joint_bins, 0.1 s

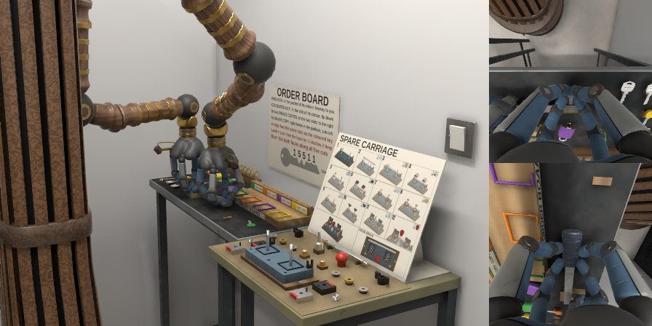R joints -6 49 -101 67 49 -66 -51, 490 206 28, 6 2 -100, -75 67 -4, 36, tips 0 -30 176, 26 7 176, 4 25 176, -24 -7 175. L joints 7 -10 9 102 2 -91 -61, 444 355 35, 1 0 -100, -70 72 -1, 10, tips 0 10 179, 12 -1 179, 0 -20 179, -21 0 179. Torso joints 679. Base. Camera -355 -1538 598, 46 86 -23, 88 -47 0

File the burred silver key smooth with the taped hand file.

128 128 128 128 128 128 128 28 128 128 128 128 128 128 128 128 128 128 128 128 128 128 128 128 128 128 128 0 128 128 128 128 128 128 128 128 128 128 128 128 128 128 128 128
